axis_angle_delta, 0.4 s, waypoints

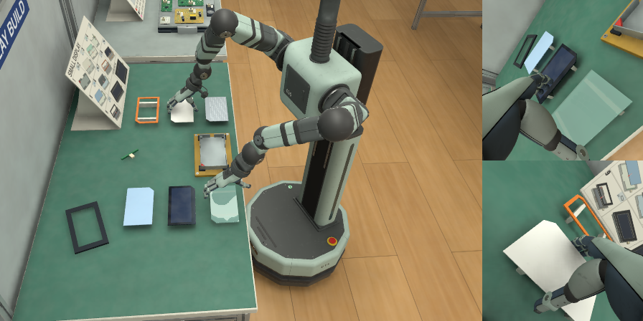R 417 -332 821, -13 5 -99, 92 -38 -14, 81, tips 11 -3 105, 18 106 93, 3 107 94, -11 107 91. L 475 169 879, -13 5 -99, -91 38 14, 81, tips 13 31 89, 18 -110 90, 3 -111 91, -11 -111 88. Base. Camera 912 1007 2004, -35 -60 -72, -89 46 4

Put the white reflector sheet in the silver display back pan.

right rotation: -0.89 0.41 0.18 0.4; gripper: 7.1; thumb: 0.1 1.7 0.2; index: 0.0 -0.1 0.0; middle: 0.0 -0.1 -0.1; ring: 0.0 0.0 0.0
left position: 0.0 -0.1 -0.1; rotation: -0.37 0.05 0.93 0.8; thumb: 0.0 0.0 0.0; index: 0.0 -0.1 0.1; middle: 0.0 0.0 0.0; ring: 0.0 0.0 0.0
base: 0.0 0.0 0.0
